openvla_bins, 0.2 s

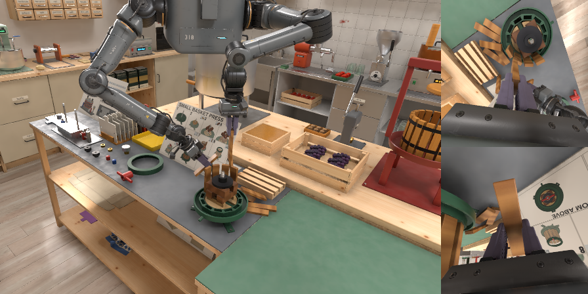R -63 70 1369, 60 62 50, -27 -43 86, 29. L 42 -60 1156, -4 89 46, -98 4 -17, 11. Base. Camera 817, 5 -89 -46

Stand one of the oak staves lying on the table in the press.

127 123 127 134 137 127 0 90 132 107 127 152 141 0 128 128 128
